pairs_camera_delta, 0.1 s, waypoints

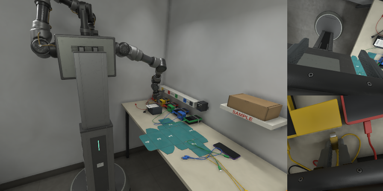R 170 89 1644, 25 87 42, 42 30 -86, 15. L -427 -408 1203, -3 95 32, 90 -11 41, 110. Base. Camera 653, 3 -95 -32

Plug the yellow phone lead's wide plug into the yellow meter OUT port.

R: position x=+15 y=-1 z=+6 rotation rx=+0.0 ry=-0.4 rz=-0.1 grip=-15 | L: position x=+0 y=+0 z=+0 | base forward=+0 left=+0 turn_left=+0.0
